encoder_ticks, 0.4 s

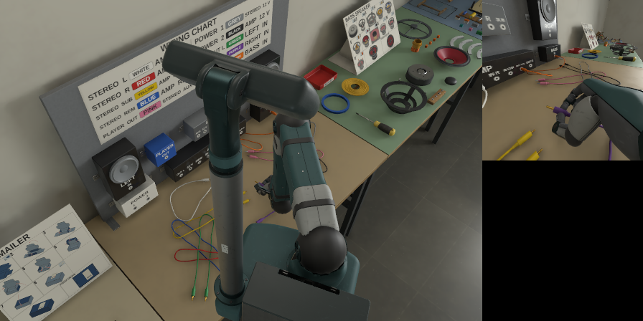R joints -29 73 115 -61 55, 485 277 47, 14 64 -76, 98 -21 0, 1, tips 18 34 106, 19 56 108, 6 44 63. Torso joints 803. Base. Camera -412 12 1326, 60 23 -77, 36 -93 0
1719,2877,3357,1356,2677,1,18,34,106,19,56,108,6,44,63,803,0,0,2048

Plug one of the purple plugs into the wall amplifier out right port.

1717,2849,3458,1161,2754,0,19,40,103,20,49,104,6,45,63,803,0,0,2048
